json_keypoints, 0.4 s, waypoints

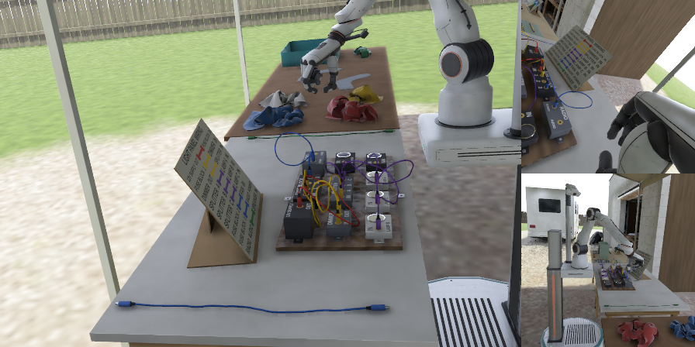R 506 -263 221, 7 15 -99, 79 59 14, 11, tips 24 44 154, 25 90 156, 9 62 105, -14 58 94, -30 55 85. Base. Camera 337 1661 687, 20 -91 -36, -98 -17 -11
{"arm": {"points": [497.8, -280.2, 339.0, 493.7, -271.8, 218.4, 518.3, -253.4, 222.8], "thumb": [24.4, 43.7, 154.3], "index": [24.8, 90.0, 156.3], "middle": [9.1, 62.1, 104.9], "ring": [-14.1, 57.6, 93.8], "little": [-29.9, 55.4, 84.7]}, "base": [0.0, 0.0, 0.000]}

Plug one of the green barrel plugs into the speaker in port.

{"arm": {"points": [442.2, -403.7, 283.7, 415.5, -400.4, 165.7, 431.1, -373.7, 167.0], "thumb": [23.9, 44.6, 154.5], "index": [24.8, 89.7, 156.2], "middle": [9.0, 62.2, 105.2], "ring": [-14.1, 57.6, 94.0], "little": [-29.5, 55.4, 84.7]}, "base": [0.0, -0.2, 0.000]}
